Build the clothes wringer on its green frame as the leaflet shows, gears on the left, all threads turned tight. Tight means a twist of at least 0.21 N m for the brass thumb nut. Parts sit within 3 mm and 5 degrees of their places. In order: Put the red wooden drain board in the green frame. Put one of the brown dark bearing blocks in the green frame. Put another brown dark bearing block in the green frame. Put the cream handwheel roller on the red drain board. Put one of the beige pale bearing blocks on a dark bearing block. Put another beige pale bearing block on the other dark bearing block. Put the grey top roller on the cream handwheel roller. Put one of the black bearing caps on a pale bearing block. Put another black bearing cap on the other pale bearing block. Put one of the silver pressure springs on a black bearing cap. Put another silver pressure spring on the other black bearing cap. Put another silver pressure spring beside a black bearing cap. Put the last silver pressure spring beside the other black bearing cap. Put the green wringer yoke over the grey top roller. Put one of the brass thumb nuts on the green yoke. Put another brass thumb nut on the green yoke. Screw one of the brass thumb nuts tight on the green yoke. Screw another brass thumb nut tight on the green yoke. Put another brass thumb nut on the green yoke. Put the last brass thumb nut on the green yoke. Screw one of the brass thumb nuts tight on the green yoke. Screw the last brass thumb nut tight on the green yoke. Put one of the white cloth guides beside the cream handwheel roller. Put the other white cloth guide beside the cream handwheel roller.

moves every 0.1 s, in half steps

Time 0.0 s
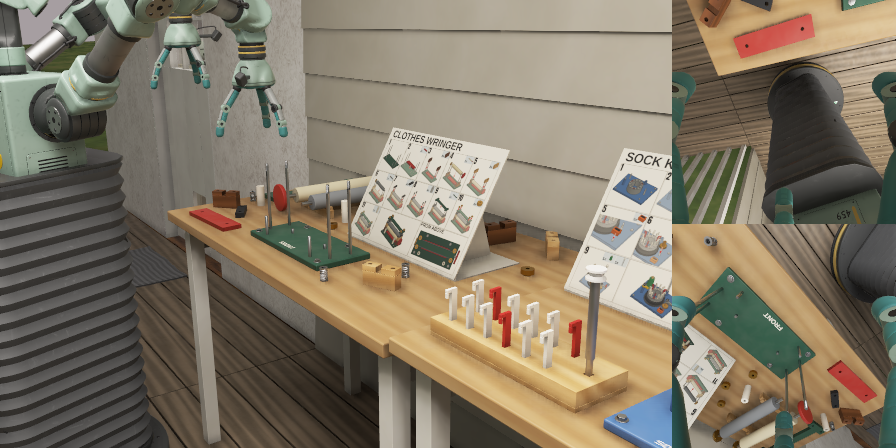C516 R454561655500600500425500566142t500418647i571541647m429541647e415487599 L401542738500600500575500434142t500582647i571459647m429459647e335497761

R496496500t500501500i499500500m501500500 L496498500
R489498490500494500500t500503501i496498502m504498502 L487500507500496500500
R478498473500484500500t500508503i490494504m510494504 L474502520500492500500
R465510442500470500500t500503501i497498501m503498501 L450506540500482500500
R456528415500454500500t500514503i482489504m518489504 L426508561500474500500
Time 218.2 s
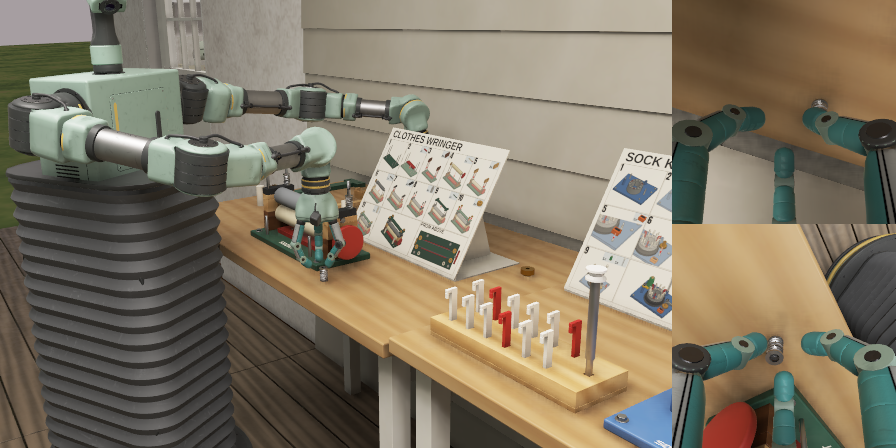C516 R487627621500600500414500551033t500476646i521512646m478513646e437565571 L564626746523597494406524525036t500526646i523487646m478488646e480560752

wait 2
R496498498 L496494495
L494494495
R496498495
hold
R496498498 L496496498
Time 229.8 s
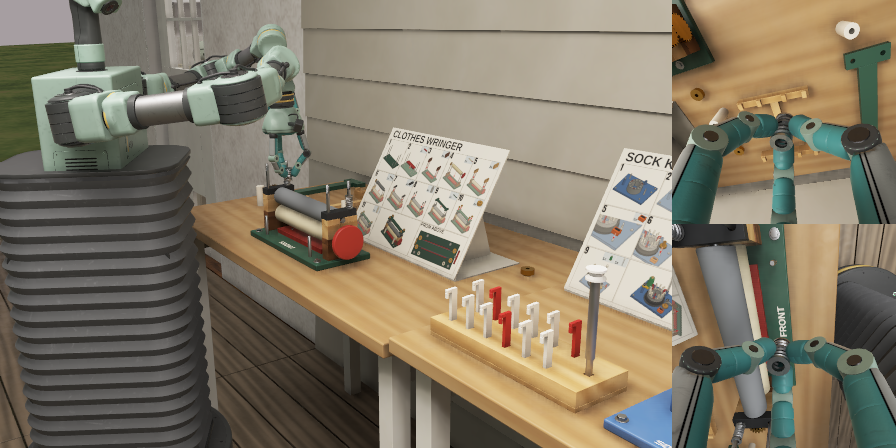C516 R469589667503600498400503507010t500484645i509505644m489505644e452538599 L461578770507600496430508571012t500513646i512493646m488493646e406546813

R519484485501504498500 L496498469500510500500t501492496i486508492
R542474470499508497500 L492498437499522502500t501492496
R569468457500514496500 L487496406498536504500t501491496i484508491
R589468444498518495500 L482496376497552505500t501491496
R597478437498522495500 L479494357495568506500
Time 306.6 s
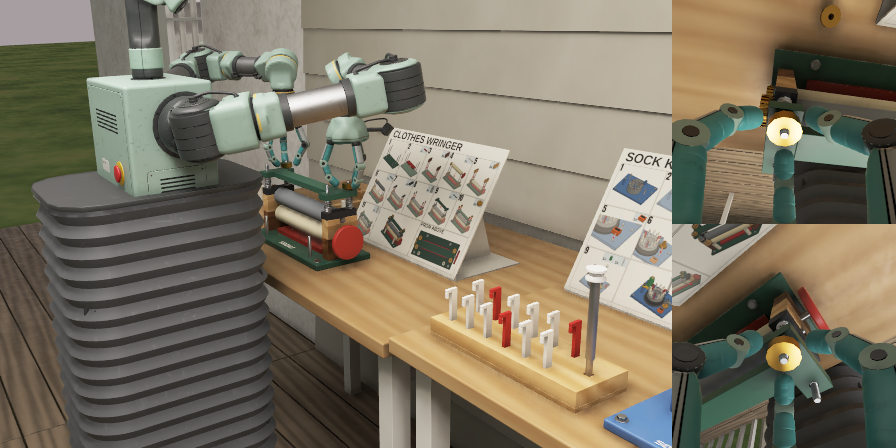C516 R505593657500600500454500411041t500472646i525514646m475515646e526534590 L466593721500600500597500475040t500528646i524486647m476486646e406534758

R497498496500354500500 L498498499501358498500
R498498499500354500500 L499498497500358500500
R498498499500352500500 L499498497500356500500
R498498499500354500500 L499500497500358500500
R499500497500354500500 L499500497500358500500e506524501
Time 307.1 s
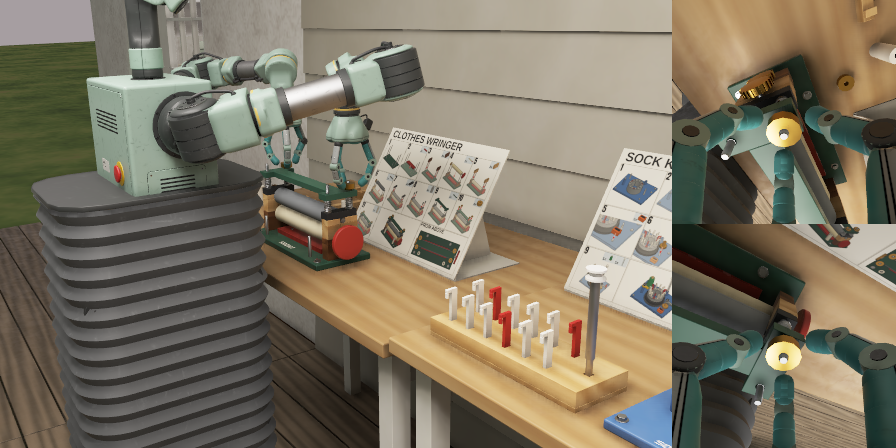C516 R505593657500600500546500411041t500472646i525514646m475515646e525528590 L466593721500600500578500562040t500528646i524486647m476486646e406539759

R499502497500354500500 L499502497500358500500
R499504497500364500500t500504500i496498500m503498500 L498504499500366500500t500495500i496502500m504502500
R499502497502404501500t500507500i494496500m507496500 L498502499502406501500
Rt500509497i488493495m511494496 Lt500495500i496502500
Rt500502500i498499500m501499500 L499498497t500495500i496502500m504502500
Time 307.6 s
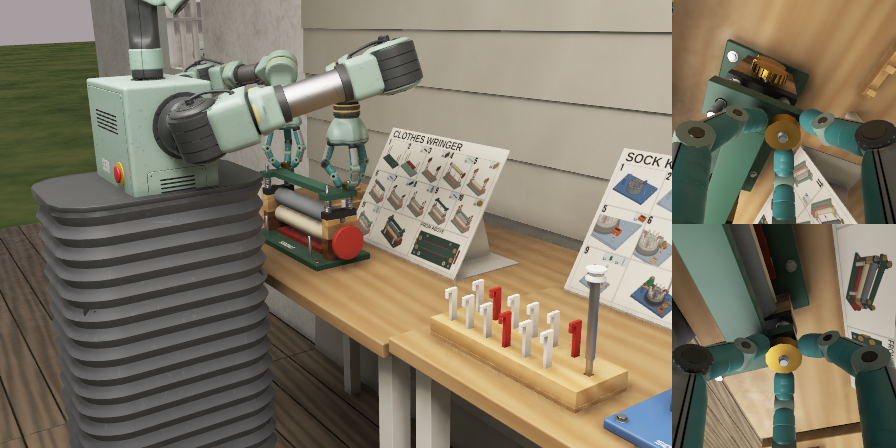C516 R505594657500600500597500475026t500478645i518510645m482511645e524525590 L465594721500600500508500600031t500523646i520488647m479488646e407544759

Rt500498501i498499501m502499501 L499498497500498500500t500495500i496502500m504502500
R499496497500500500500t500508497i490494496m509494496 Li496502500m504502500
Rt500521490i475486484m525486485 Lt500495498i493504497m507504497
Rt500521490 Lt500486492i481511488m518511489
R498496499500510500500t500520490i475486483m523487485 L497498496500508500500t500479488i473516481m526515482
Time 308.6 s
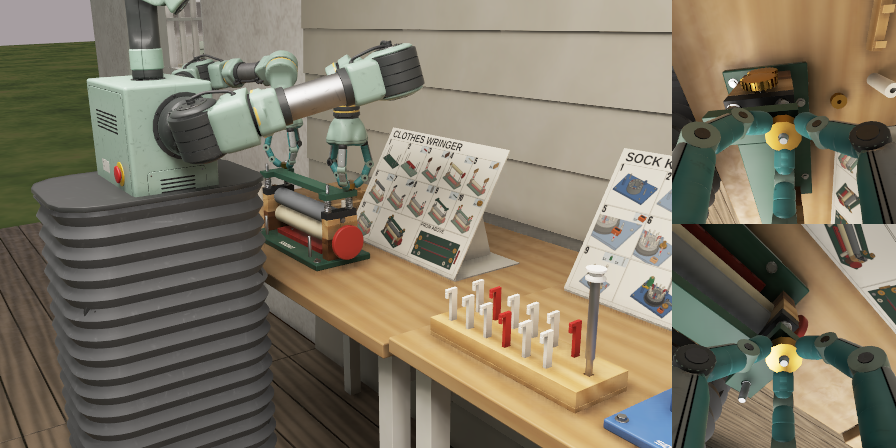C516 R505594657500600500569500427022t500480645i516510645m484509644e525527590 L465594721500600500557500582022t500518645i517491645m482490646e407541759

R499496497500628500500 L497496496500620500500
R501496498500630500500t500524486i469482477m530485479 L497494496500620500500
R501496498500628500500t500526485i468481475m531484477 L497496496500620500500t500484492i480511488m522511487
R501496498500620500500t500529482i465480471m534482473 L497494496500614500500t500481490i477513485m525513484
R499496497500610500500 L497496496500606500500t500479488i474514483m528514481
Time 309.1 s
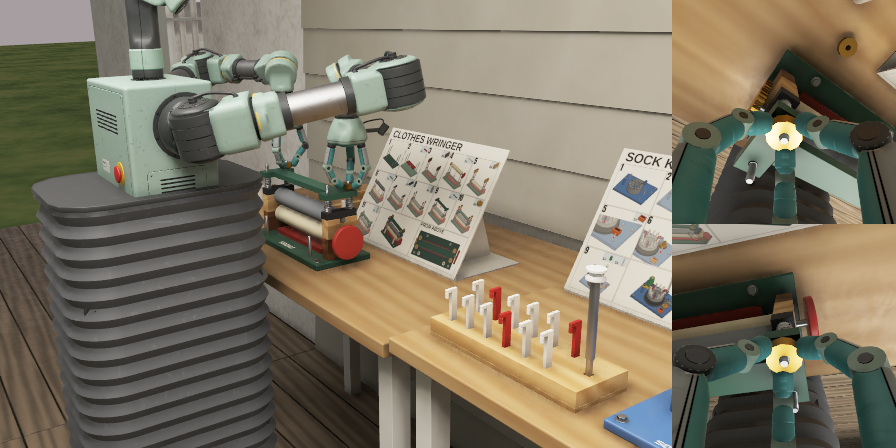C516 R505594657500600500476500403021t500481645i516510645m484508644e526532590 L466594721500600500600500503022t500518645i516491645m482491646e406536758

R499496497498602499500t500528483i466479471m534483473 L497496496499600502500t500478488i473515482m529515481
R500494496498600499500t500527483 L497494496499600502500
R500494496500598500500 L497494496500600500500m529514481
R500496496500600500500 L497494496500600500500i475514483
R500494496500600500500e504526502 L496494495502598501500
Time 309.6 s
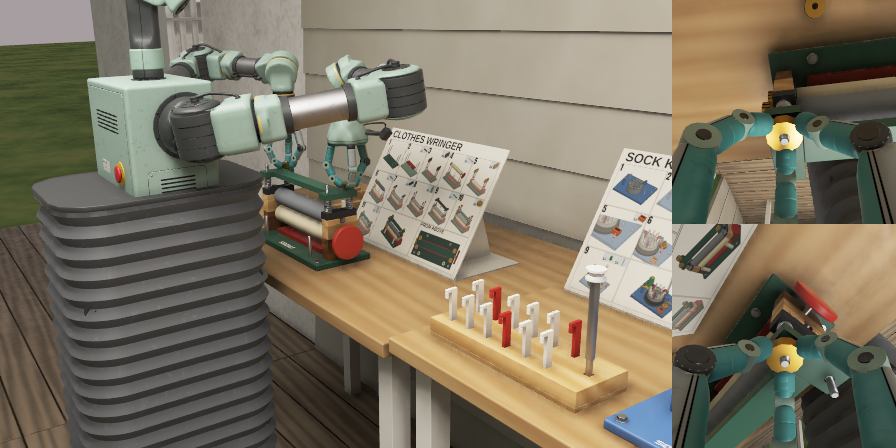C516 R505594657500600500418500442022t500481645i517510645m484510644e527536590 L466594721500600500577500436022t500518645i515490645m482492645e406533758

R500494496500600500500 L495494497502598501500
R500494496500600500500 L495494497502598501500
R497494496500600500500i463482470m533479472 L495494497500600500500t500479489i477515484m529512482
R497494496498598499500i462485471m532475472 L495494497500600500500
R496494498498598499500i462489471m529472472 L494494499500600500500i478517484m530511481
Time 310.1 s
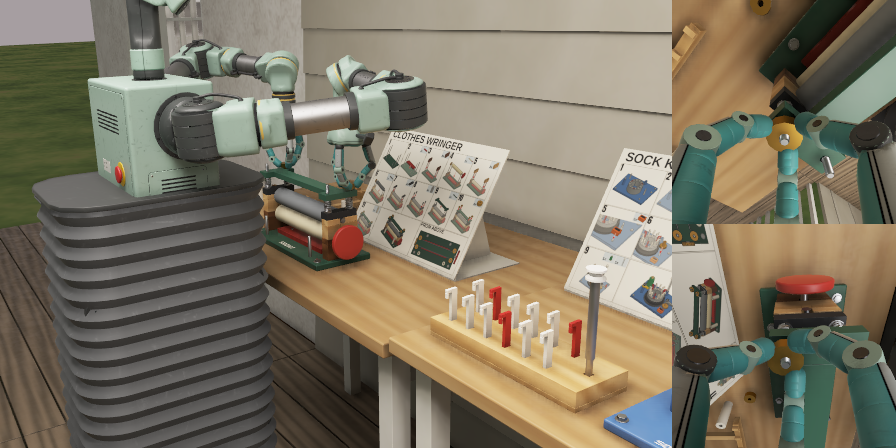C516 R505594657500600500401500510021t500483644i518500644m491518644e527542591 L466594721500600500517500402022t500518645i514489645m480493646e405530757

R496494498498598499500i461492472m526470473 L494496499500600500500m531510482
R495494497500594500500t500524485i461497473m523467474 L494494499502596501500i480518485m531508482
R495494497500576500500t500524486i461498475m521466475 L493496501502578501500i482518486m532506482
R496494498500556500500t501523486i461500475m520465475 L497494501500558500500t499480489i482522485m530504483
R496494500500542500500t501523486i461501475m519465475 L500496500500542500500t499482490i483524485m528500485
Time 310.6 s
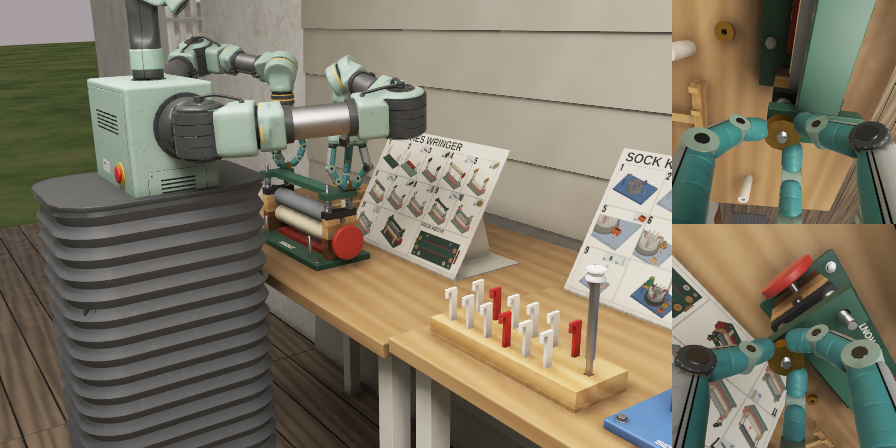C516 R505594657500600500421500561021t500483644i518499644m491518643e527545591 L465594721500600500461500408021t500518645i513485645m482498645e405528757

R496494500500536500500t501523487i460502476m518464476 L500494500500536500500t499483491i486525486m527497487
R498498499500498500500t501523487i460504476m518463476 L498498499500498500500t499484492i488526487m526495488
Rt501523486i460505476m518462475 L498498499500488500500t499484492i489527487m527494488
Rt501523486i460506476m518462475 Lt499484492i489529487m528493488
Rt501523486i460505476m519462474
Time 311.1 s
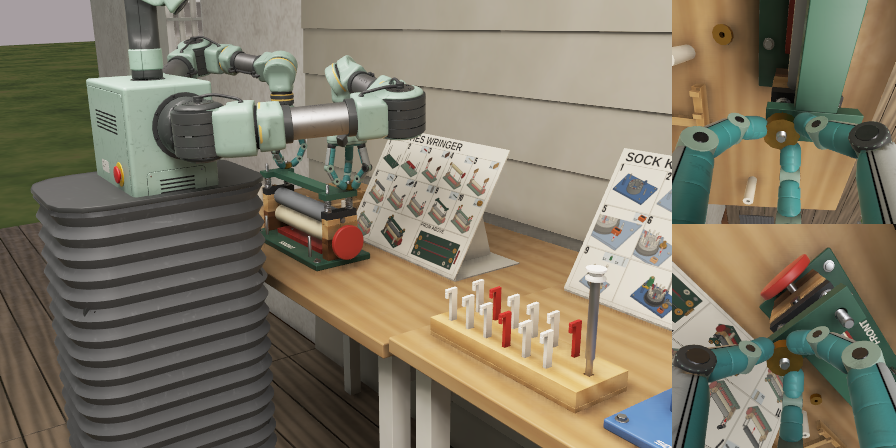C516 R505594657500600500422500562021t500482644i517501644m489516644e527546591 L465594721500600500460500408021t500518645i515485646m483497645e405528757

R500498500500502500500t501523486i460506475m519461473 Lt499484492i488529486m527493488
Rt501521488i462504477m520464475 Lt499486493i486525487m524497489
Rt501510495i480501491m513482490 Lt500493497i492510495m511500496
Rt500499500i500500501m500500501 Lt500501500i499499500m499500500
Rt500498500i501501500m499501500 Lt500502500i501499500m499499500
Rt500497500i502502500m497501500 Lt500503500i503499500m498497500
Rm497500500 Lt500503500i504499500m498497500
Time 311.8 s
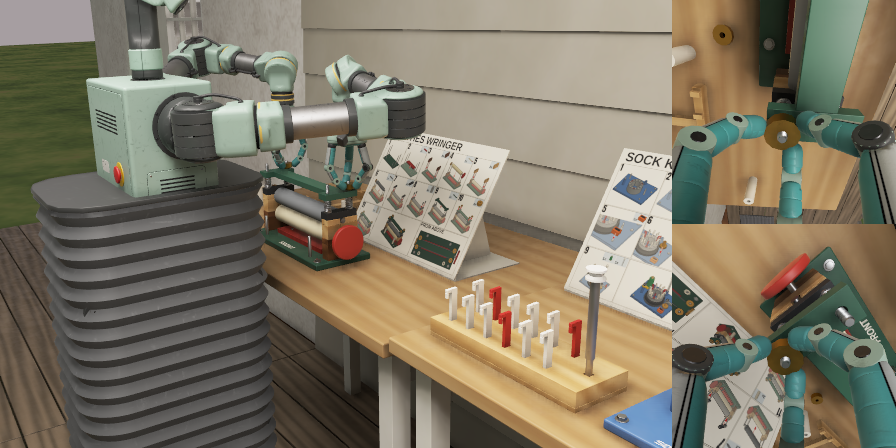C516 R505594657500600500422500563026t500480644i521501645m488519645e527546591 L465594721500600500460500408026t500520646i516484646m480497645e405528757

Lm499497500
Rt500501500i499502500 Li501499500m499498500
Rt500501500i499503500m499500500
R498494499t500499500i500503500m498501500 L497494496t500504500i503501500m497495501
R498488499 L496490498i504502500m497494501
R500468496500494500500t500499500i500502499 L496476498500496500500t500504500i504502500m498494501
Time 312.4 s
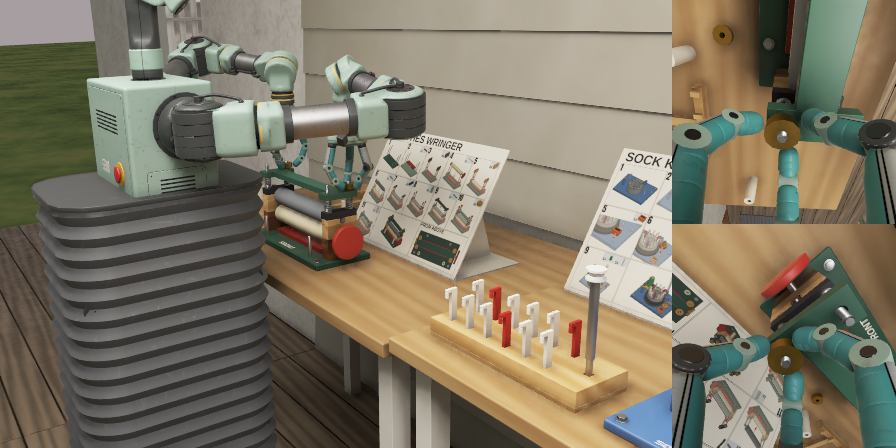C516 R505594657500600500422500563030t500478644i522504645m485519645e527545592 L465594721500600500460500409035t500525646i521484646m477491646e405527757

R505444491500486500500 L498458499500492500500t500502501i503501501m499496501
R524426467500464500500 L490438502500468500500
R548420437500438500500t500498501i502504502m496498501 L476424508500436500500t500501500i502500500m499498500
R569438409502418501500t500496501i502506502m494496501 L452418520500408500500t500501500m499499500
R580466397502414501500t500495502i502507503m494496502 L430418532500394500500
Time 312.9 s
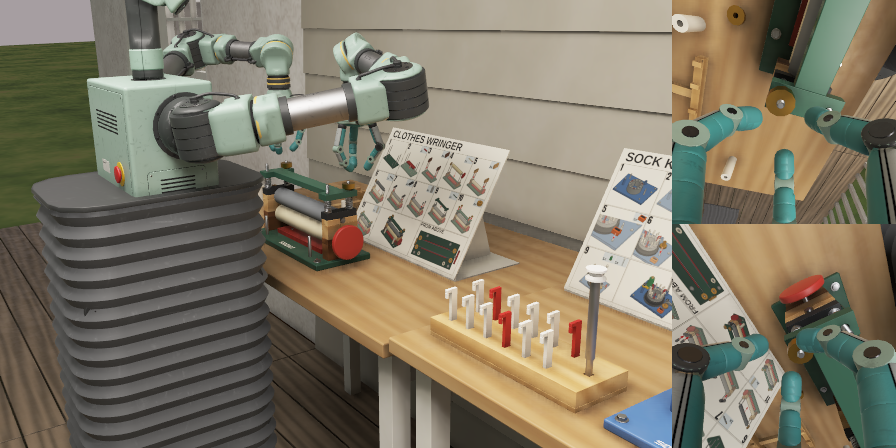C516 R510582651500600500410501544032t500477645i522507645m482518645e527534582 L463584722500600500480500402040t500528646i524485647m476486646e400522757

R571490408502426501500i501505501m495497501 L416430540502392501500
R555504427500442500500i501503501 L413444548502396501500
R533504456498462499500i501502500 L425462545502412501500
R515502479498480499500t500499500 L442476538500432500500
L464488522499458502500
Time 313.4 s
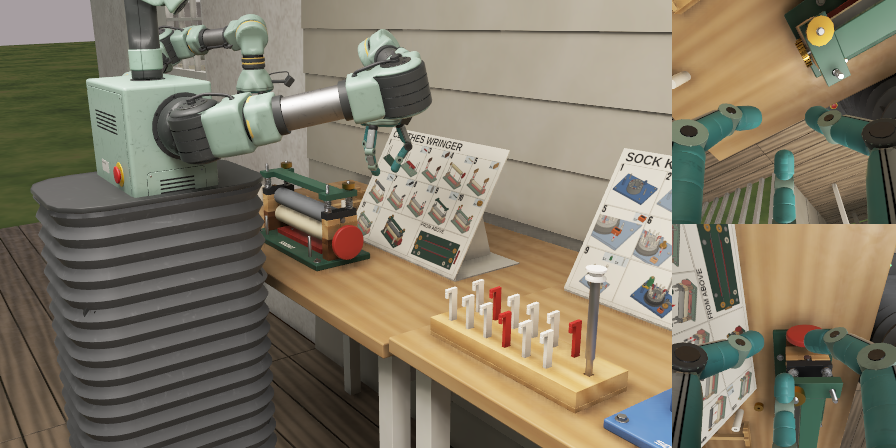C516 R522581635500600500400500500039t500473646i524513646m476514646e525532566 L447572731500600500551500414041t500528646i525485646m475486646e382522759

L481494511
hold
hold
hold
hold
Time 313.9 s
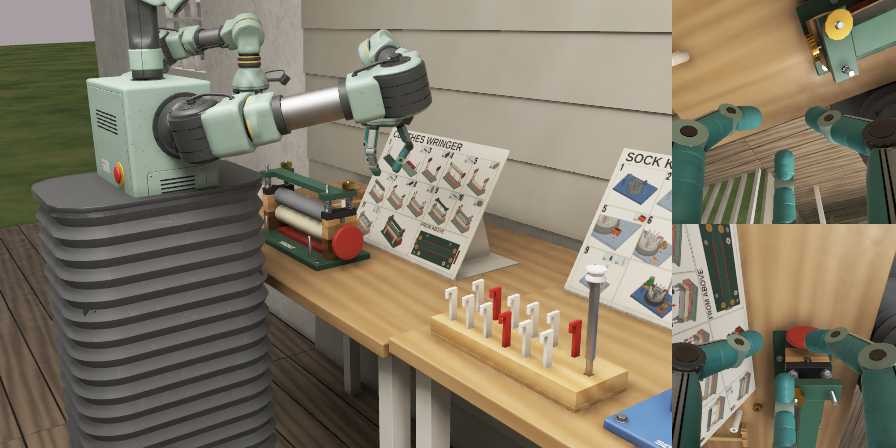C516 R523581635500600500400500498040t500472646i524514646m476514646e525532565 L444571733500600500562500421041t500528646i525485646m475486646e379522759

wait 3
R498498499
hold
hold
B500500499
B499501493
B497502482
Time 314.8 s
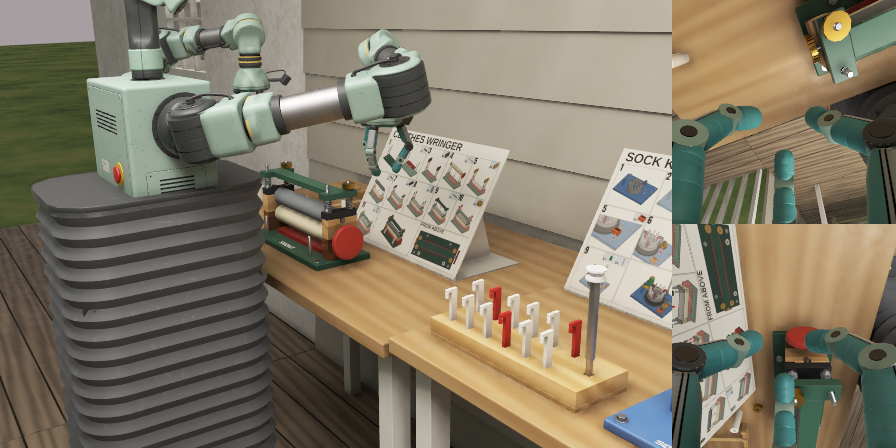C516 R522581634500600500400500499040t500472646i524514646m476514646e525532565 L445571733500600500561500420041t500528646i525485646m475486646e380522759

B496503469
B494504457
B493505446
B491506437
B490507429
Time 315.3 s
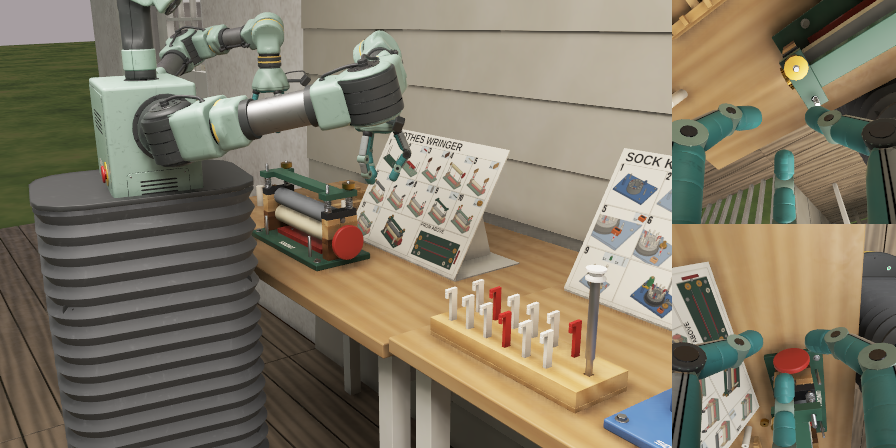C516 R519581613500600500401500517040t500472646i524514646m476514646e511532547 L460571724499600500546500411041t500528646i525485646m475486646e398522761

B489508422
B489509417
B489509415
B489509415
B489508416
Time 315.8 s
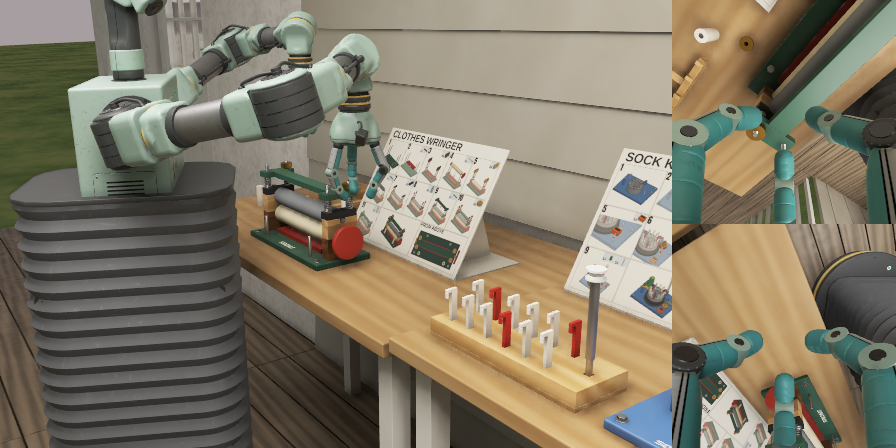C516 R505581581500600500410500544040t500472646i524514646m476514646e480532520 L480571704499600500519500402041t500528646i525485646m475486646e431522757

B489508418
B490508423
B491507430
B492506438
B493505448
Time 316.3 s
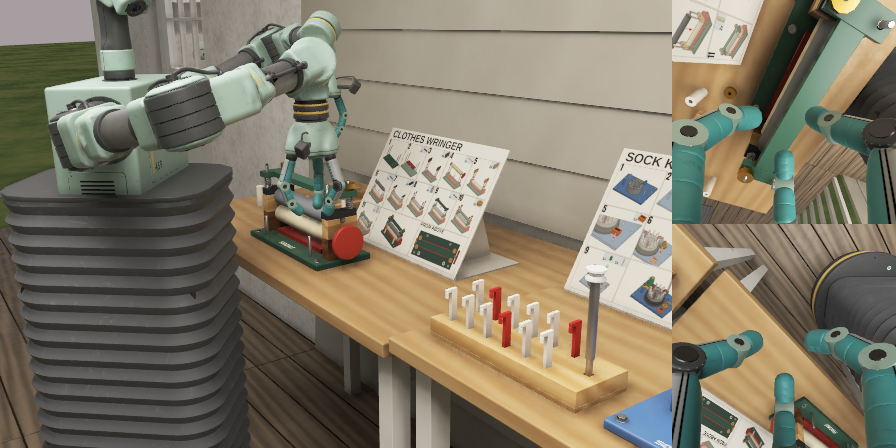C516 R488581559500600500423500563040t500472646i524514646m476514646e445532504 L491571684499600500496500400041t500528646i525485646m475486646e458522745

R497498501 B494504459
B496503471
B497502483
hold
hold
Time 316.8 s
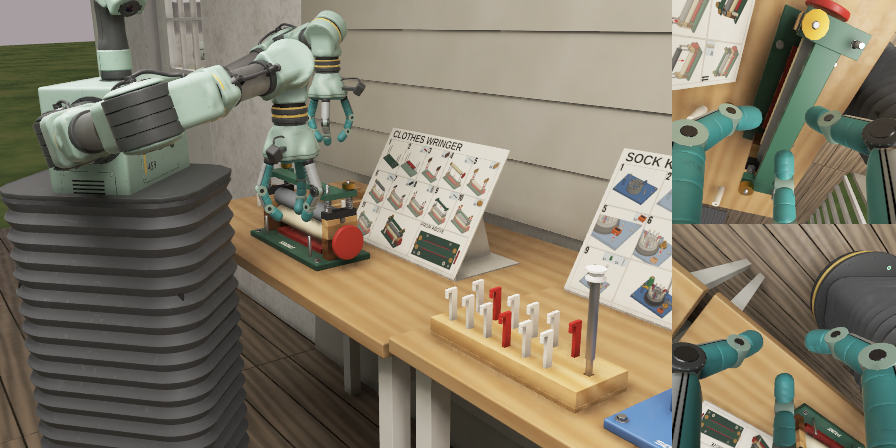C516 R479581551500600500429500570040t500472646i524514646m476514646e432532500 L494571676499600500487500401041t500528646i525485646m475486646e467522740

hold
hold
hold
L499500511500484500500
L502502523500464500500t500501500
L505508543500434500500
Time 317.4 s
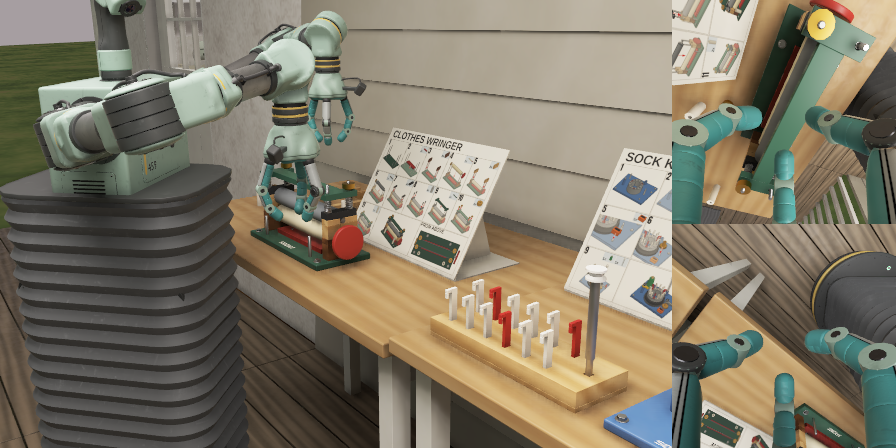C516 R480581551500600500429500570040t500472646i524514646m476514646e432532500 L494571676499600500491500400041t500528646i525485646m475486646e467523741

L508512558500412500500
L509514570501394498500
L508516576501386498500i501500500m499499500
L507520578503382499500
L506524580502382501500
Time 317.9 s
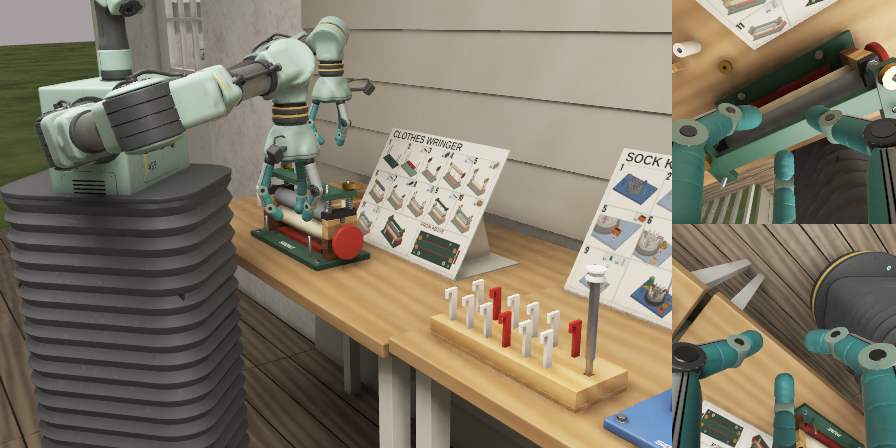C516 R480581551500600500429500570040t500472646i524514646m476514646e432532500 L497575691500600500562500421042t500529646i525485646m475486646e460530749

L508526581502382501500
L507530582501382498500t500501500
L508534585501382498500
L508540590501382498500
L510544595502382501500
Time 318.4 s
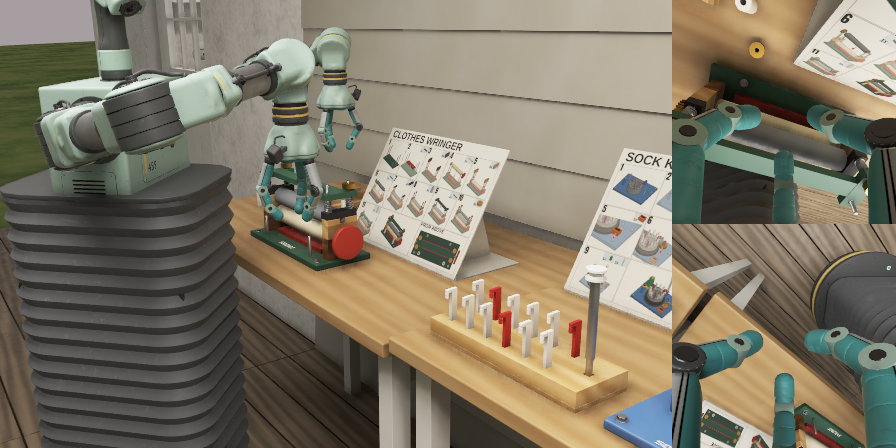C516 R480581551500600500429500570040t500472646i524514646m476514646e432532500 L499582709500600499600500495043t500530646i526485646m475485646e450539757

L513548597502382501500m499500500
L518554597502382501500
L524558593503382499500
L533564589503382499500
L540568581503382499500i501500500
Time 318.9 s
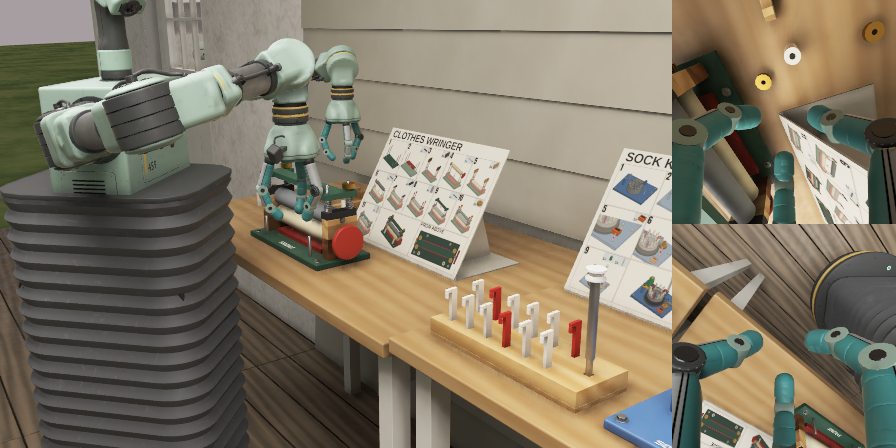C516 R480581552500600500429500570040t500472646i524514646m476514646e432532500 L504594729499600500569501573044t500530646i526485646m474485646e443546762

L549572572501382498500
L555574564501382498500e524504488
L561576556501380498500e540502480
L564578551503380499500e551504475
L568580546503380499500e561512468
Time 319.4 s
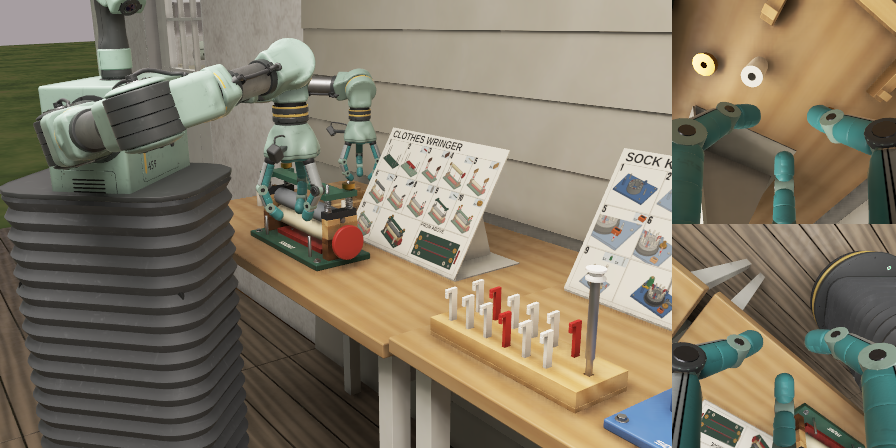C516 R480581552500600500429500570040t500472646i524514646m476514646e432532500 L516610743499600499490501599044t500530646i526485646m474485646e447547760

L570580543503382499500t500501500i500499500m500499500e569518461
L571580536501386498500
L568576530502394496500
L556562522502412496500
L542546515501432498500
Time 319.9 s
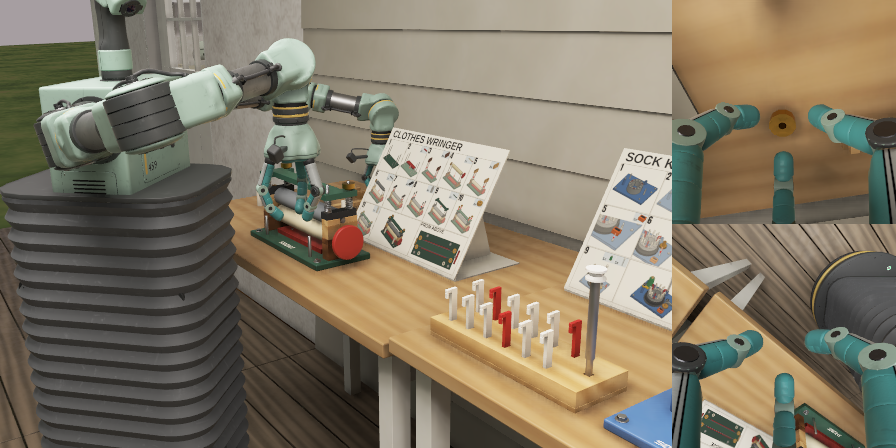C516 R480581552500600500429500570040t500472646i524514646m476514646e432532500 L531627750499600500422500562045t500531646i526484646m474484646e461553751

L523524507501460498500
hold
L501498498
hold
hold
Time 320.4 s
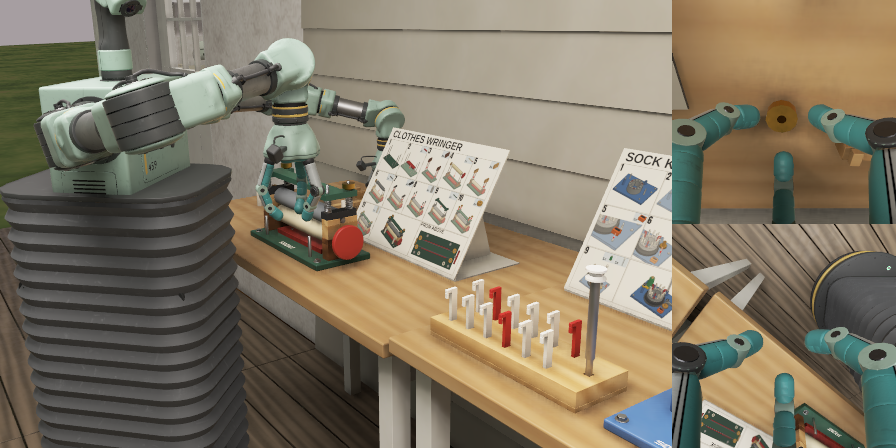C516 R480581552500600500429500570040t500472646i524514646m476514646e432532500 L534631751500600500412500547045t500531646i526484646m474484646e465555748

hold
hold
hold
L497494496
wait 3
L497508496
L497518496
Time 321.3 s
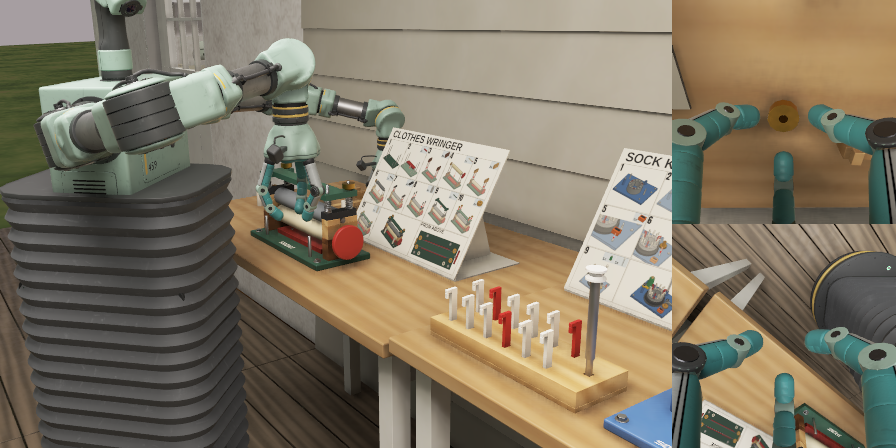C516 R480581552500600500429500570040t500472646i524514646m476514646e432532500 L534631751500600500412500548045t500531646i526484646m474484646e465555748

L497526496
L496524498
L498518499
L496514498
L496508498
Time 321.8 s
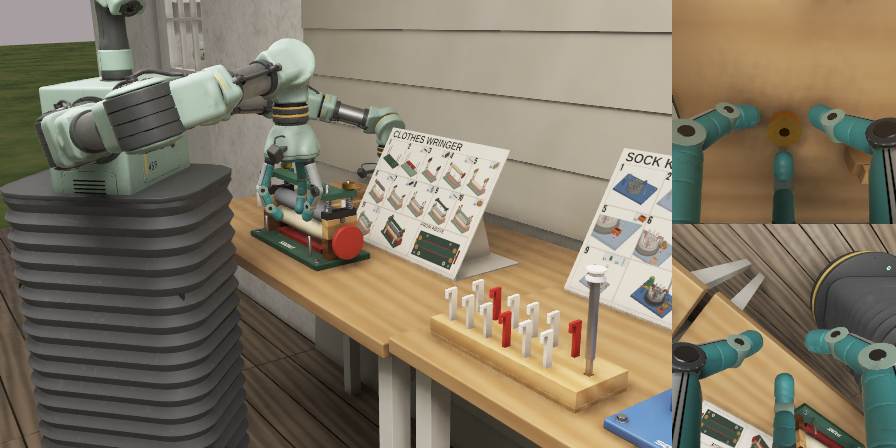C516 R480581552500600500429500570040t500472646i524514646m476514646e432532500 L534636751500600500412500548045t500531646i526484646m474484646e466557747

hold
hold
Lt500496500i497502500m503502500
Lt500489500i491506500m509506500
Lt500492497i490506496m510506496
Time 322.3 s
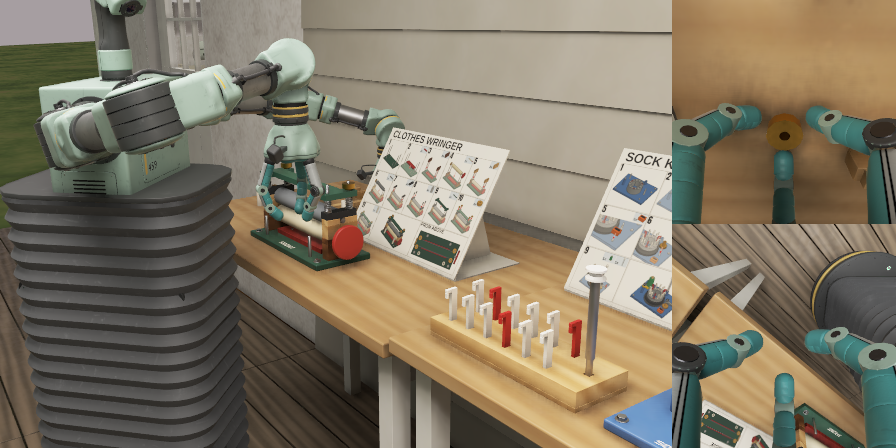C516 R480581552500600500429500570040t500472646i524514646m476514646e432532500 L534637751500600500412500548042t500529646i525485646m475485647e466557747

Lt500498500i498501500m502501500
Lt500499500i498501500m502501500
Lt500487496i485508494m515509494
Lt500476488i472516482m528517482
Lt500471482i466520472m534520472
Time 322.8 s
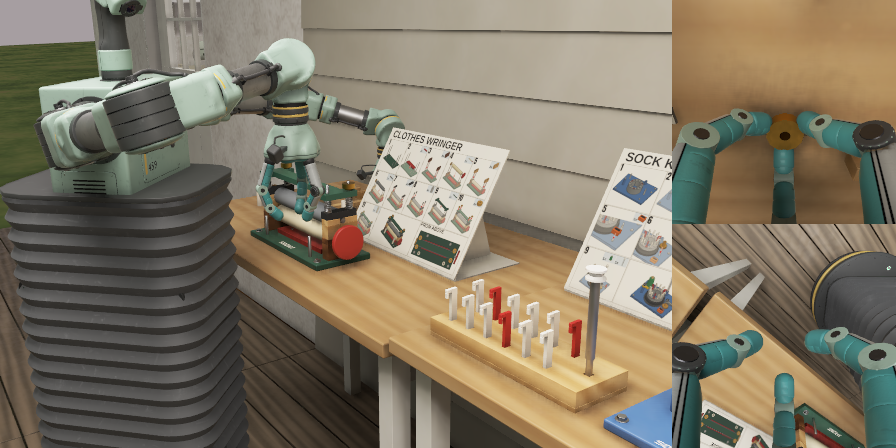C516 R480581552500600500429500570040t500472646i524514646m476514646e432532500 L534637751500600500412500548023t500520645i516490645m483490645e466557747

Lt500474484i470519476m531518476
Lt500476486i474518480m528516479
Lt500477488i475517482m527516481
Lt500478488
Li476517482m526516481
Li476517483
Lm526516482
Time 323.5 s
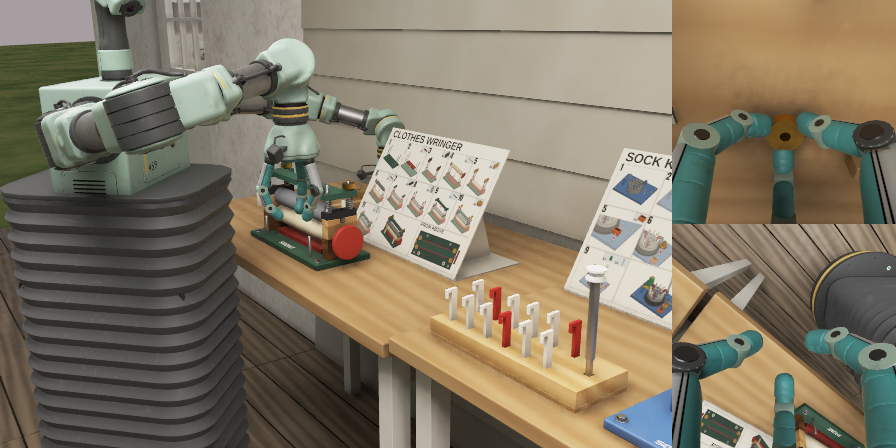C516 R480581552500600500429500570040t500472646i524514646m476514646e432532500 L534637751500600500412500548022t500520645i515490644m484490645e466557747

L498484499i477517483
L498464499m525516482
L492432494
L481400488
L468372479
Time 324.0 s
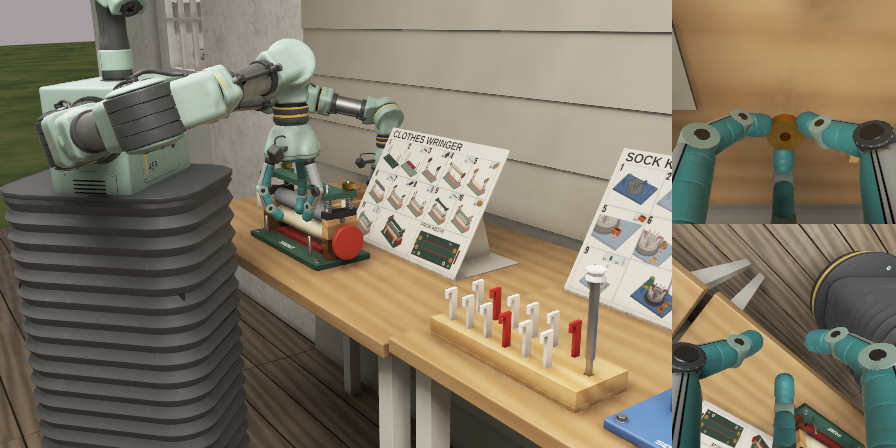C516 R480581552500600500429500570040t500472646i524514646m476514646e432532500 L533629750500600500412500548022t500520645i515490644m484491645e464554749

L453354474
L441346465
L432346461
L431352458
L435364456
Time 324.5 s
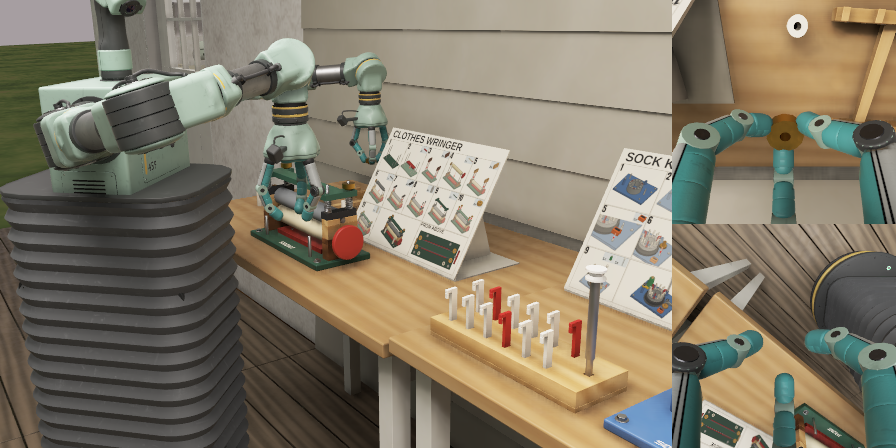C516 R479581552500600500429500570040t500472646i524514646m476514646e432532500 L521595743501600500412501548022t500520645i515490644m484491645e452544757

L444384460
L456410467
L471440478i477518483
L484468487
hold
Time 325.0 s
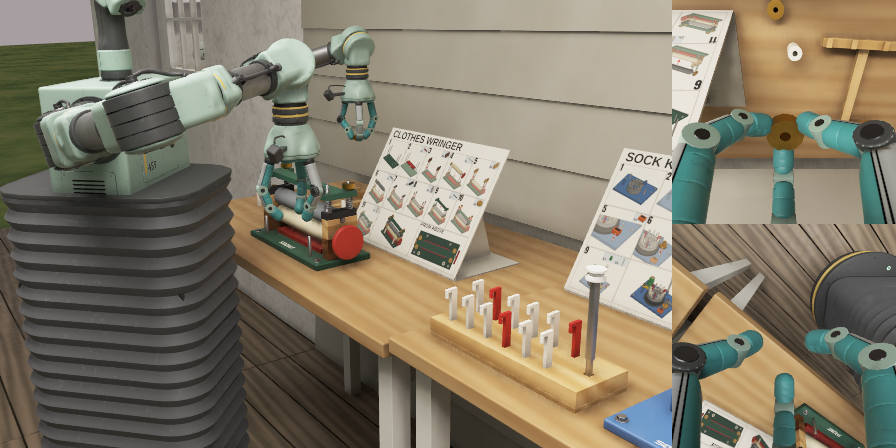C516 R480581552500600500429500570040t500472646i524514646m476514646e432532500 L514581738500600500412500548022t500520645i515490644m484491645e448541759

hold
hold
hold
B497503508
B492509524
B485516542
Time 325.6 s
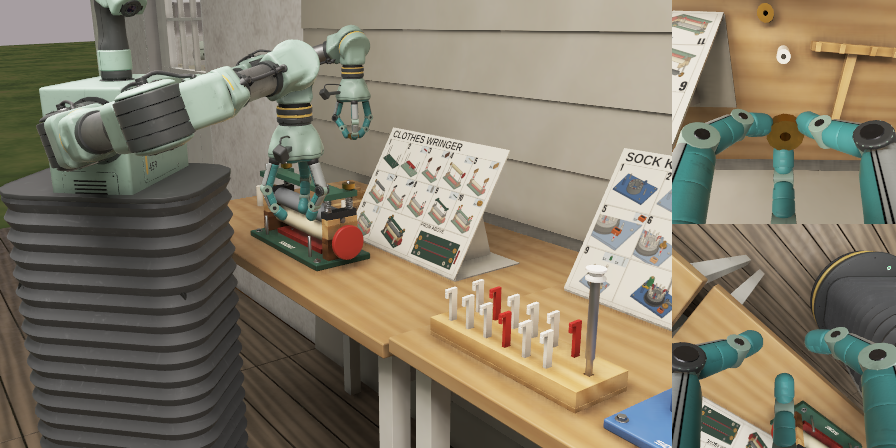C516 R481581554500600500427500568040t500472646i524514646m476514646e434532503 L510580741500600501411499546022t500520645i515490644m484491645e444540762

B480522556
B475526567
B473528573
Li478519483 B473527574
B475525570
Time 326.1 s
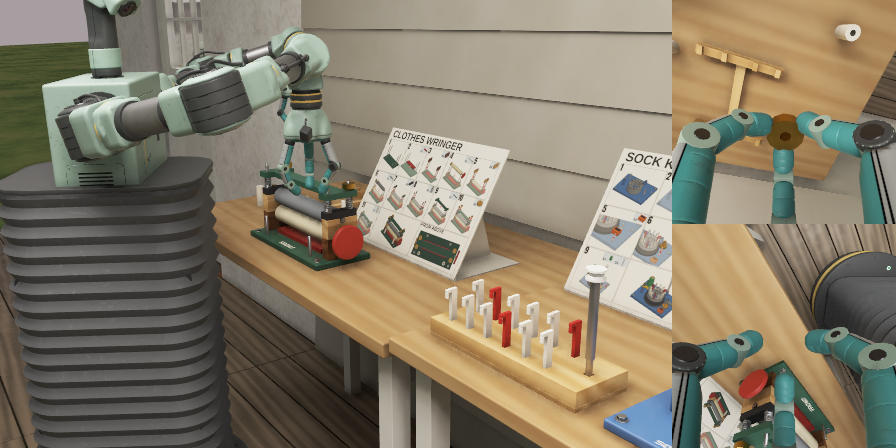C516 R485580599500600500412500548040t500472646i524514646m476514646e452532532 L467581787500600500402500522022t500520645i516491644m485491645e403540786

Lt500480490i480517486m522515485 B478522561
Lt500484493i486514491m516512490 B483518548
Lt500484492 B489512531
Li485513490m515512490 B495506516
Lt500484492i485512491m514511491 B497506513
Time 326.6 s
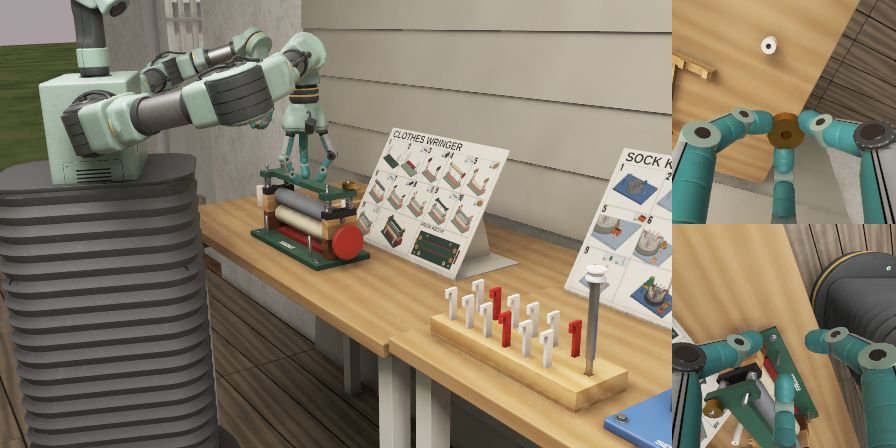C516 R483581619500600500407500537040t500472646i524514646m476514646e459532552 L442581804500600500400500510022t500521646i517492645m485491644e375540797

B496512524
B493521542
B490529557
Li486511491m513511492 B487534568
B486537573
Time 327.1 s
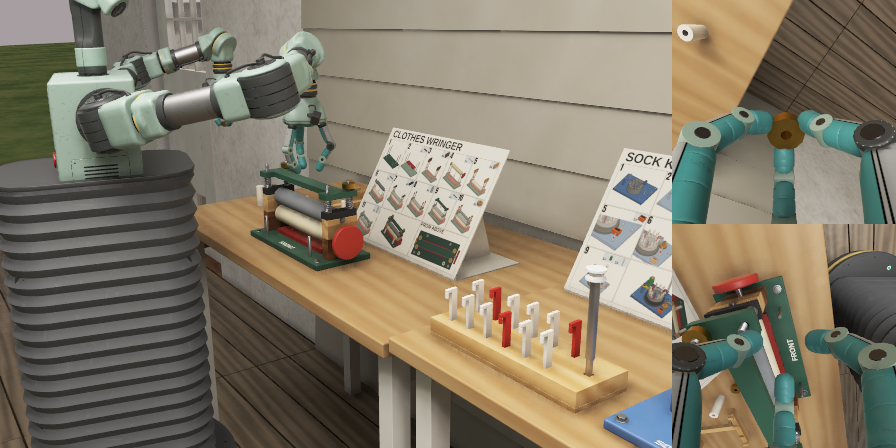C516 R480581651500600500402500520040t500472646i524514646m476514646e468532578 L408581826500600500400500492022t500521646i517492645m484491645e347541807

B486536574
B487534569
B489529559
B492522546
B495514529
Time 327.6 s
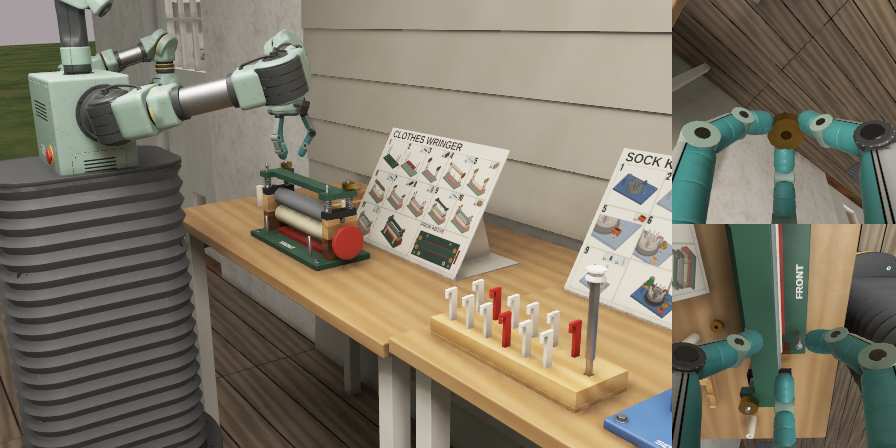C516 R470580686500600500400500501040t500472646i524514646m476514646e472532616 L365581844500600500404500473022t500521646i517492645m484491645e305540813

hold
hold
hold
hold
hold
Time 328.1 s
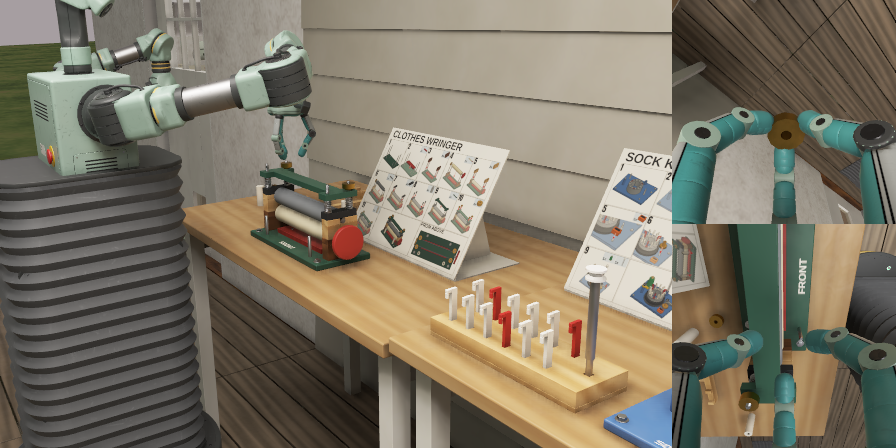C516 R470581689500600500400500499040t500472646i524514646m476514646e472532620 L362580844500600500404500471022t500521646i517492645m484491645e301540813

hold
hold
hold
Li487511492m512512492
hold
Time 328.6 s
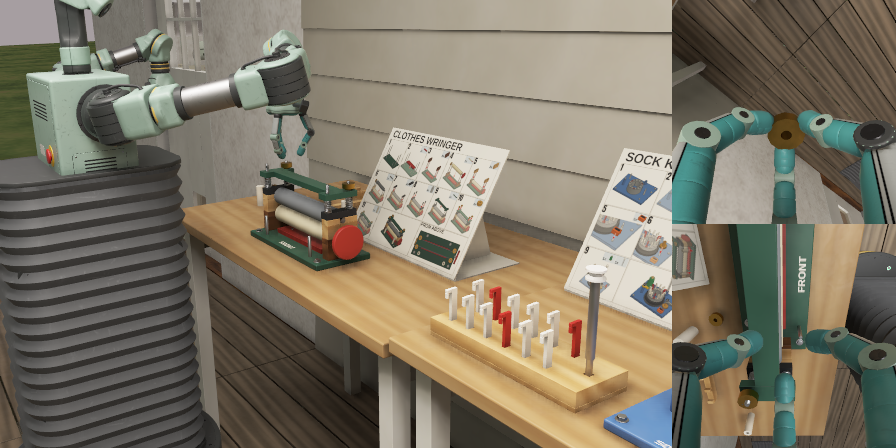C516 R469581689500600500400500499040t500472646i524514646m476514646e472532620 L361581845500600500404500471023t500521646i517492645m484492645e300540813

hold
hold
R504500502500486500500
R512502508500468500500m499500500
R522506518500442500500
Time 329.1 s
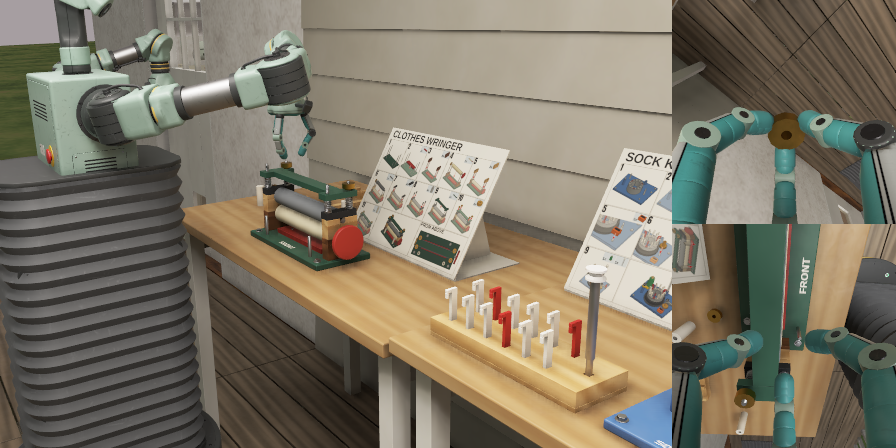C516 R470581690500600500401500489040t500472646i524514646m476514646e472532620 L361581845500600500404500471023t500521646i517492645m484492645e300540813

R530508529500420500500t500499500
R537508537500404500500
R545508543503394499500t500499500i501501500m499501500
R556510553503390499500t500499500
R567516563503390499500t500499500m499501500
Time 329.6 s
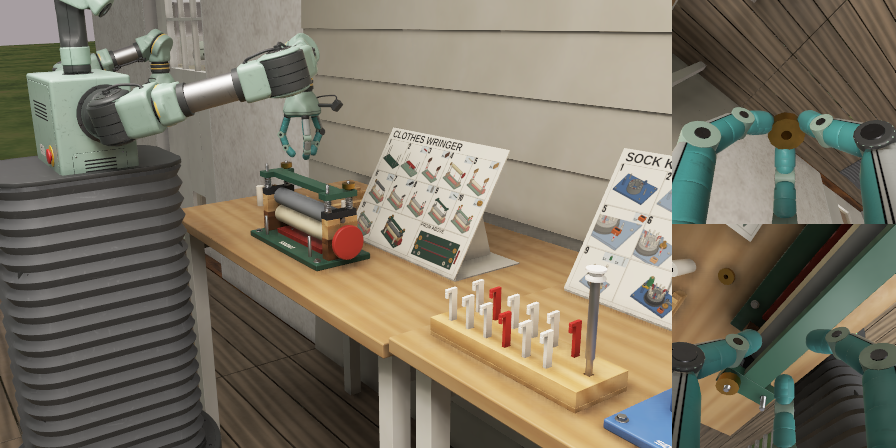C516 R478583698500600500426500433042t500471646i525514646m475515646e472529628 L361581845500600500404500471023t500521646i517492645m484492645e300540813

R570540574501390498500i501501500
R568566578501390498500
R556598571501390498500
R543618560501390498500t500499500i501500500m499500500
R527636548501388498500
